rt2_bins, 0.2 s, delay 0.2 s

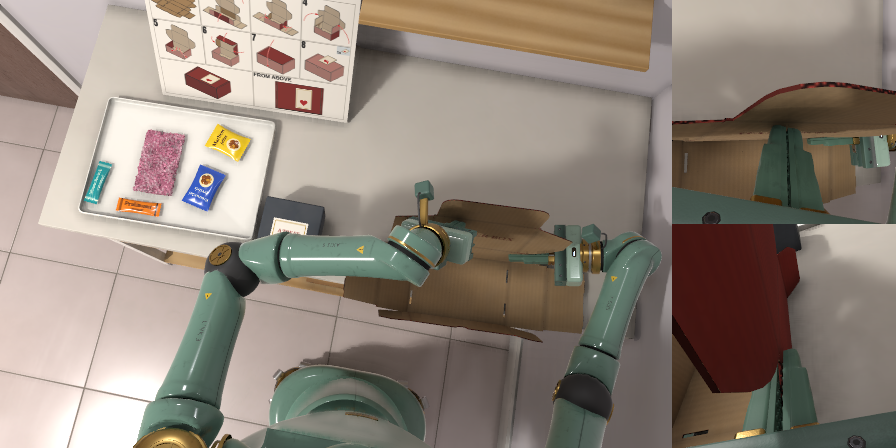R 503 -252 860, -10 94 -33, 99 7 -9, 2. L 502 -106 1000, 45 -44 -78, -16 -89 42, 0. Base. Camera 273 60 1923, 21 5 -98, 18 -98 -1

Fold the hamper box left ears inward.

0 128 128 128 128 128 128 255 122 130 129 128 130 122 243 128 128 128
